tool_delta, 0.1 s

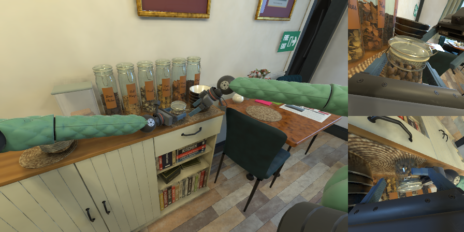R 104 375 693, -67 71 21, -29 0 -96, 106. L 21 405 716, 72 8 68, 69 0 -73, 88. Camera 463, 0 52 86, 100 0 0

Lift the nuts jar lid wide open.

R472499511500500500500 L500500500500500500490
